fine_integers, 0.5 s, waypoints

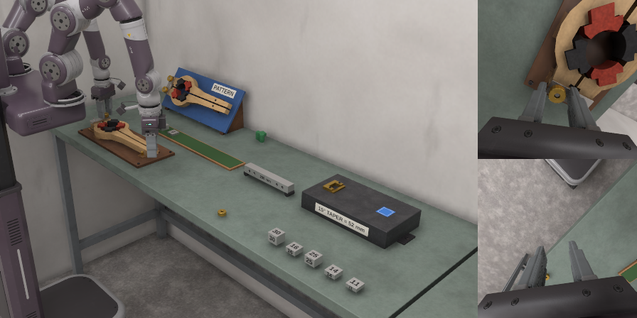R 208 -433 193, -1 1 -100, 61 79 0, 38. L 413 217 69, -1 0 -100, -94 -33 1, 37. Base. Camera -688 -1811 961, 60 66 -44, 74 -67 0
20767,-43257,19306,-10171,-29642,-47,3799,41263,21656,6941,25559,-18091,-169,3659,0,0,0

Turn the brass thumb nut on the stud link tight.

20791,-43252,19304,-10171,-29642,-47,3799,41253,21660,6919,31150,-3276,-97,3659,-7,15,2
